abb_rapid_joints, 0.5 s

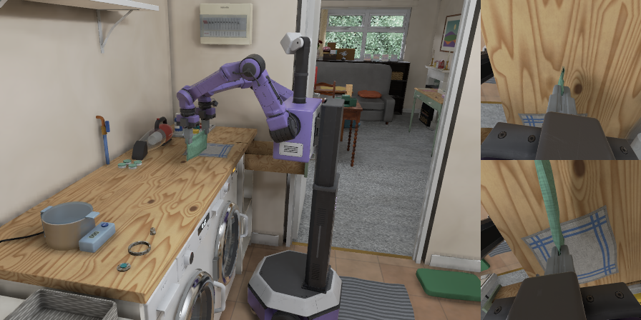R joints 124 -7 64 64 -16 -98 0, 502 91 1041, 0 0 -100, 100 -1 0, 3. L joints 159 9 2 99 9 -71 113, 506 273 1041, 0 0 -100, 100 -2 0, 3. Torso joints 715. Base. Camera -234 1697 1509, 30 -89 -33, -94 -33 1
T_ROB_R: MoveAbsJ [123.7,-6.6,63.9,64.2,-16.4,-98.5,0.4], vmax, fine, tool0;
T_ROB_R: g_MoveTo 2.6;
T_ROB_L: MoveAbsJ [159.2,8.8,2.3,98.9,9.5,-71.3,112.9], vmax, fine, tool0;
T_ROB_L: g_MoveTo 2.6;
Set_torso [715.0];
Set_base [0.0,0.0,0.0];

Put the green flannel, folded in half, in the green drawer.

T_ROB_R: MoveAbsJ [123.9,-6.2,63.9,64.8,-16.4,-98.3,0.5], vmax, fine, tool0;
T_ROB_R: g_MoveTo 3.3;
T_ROB_L: MoveAbsJ [159.2,8.7,2.4,98.8,9.6,-71.5,112.9], vmax, fine, tool0;
T_ROB_L: g_MoveTo 3.3;
Set_base [0.0,0.0,-15.2];
